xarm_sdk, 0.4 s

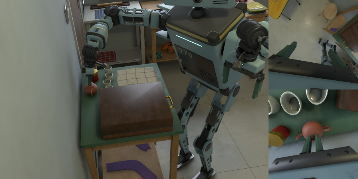R 530 -415 77, 14 -9 -99, 52 86 -1, 13. L 354 416 404, 0 0 -100, 0 -100 0, 110. Base. Camera 1104 803 998, -47 -64 -60, -78 63 -6
right.set_servo_cartesian([529.6, -414.9, 77.1, -179.7, 9.5, 148.9])
right.set_gripper_position(104)
left.set_servo_cartesian([353.8, 415.8, 404.4, -180.0, 0.0, 0.1])
left.set_gripper_position(850)
base.move(0.0, 0.0, 0.0)

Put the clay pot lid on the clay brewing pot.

right.set_servo_cartesian([528.7, -415.3, 71.3, -179.7, 9.6, 148.9])
right.set_gripper_position(57)
left.set_servo_cartesian([353.7, 416.0, 404.3, -180.0, 0.0, 0.0])
base.move(-0.1, 0.1, 0.0)
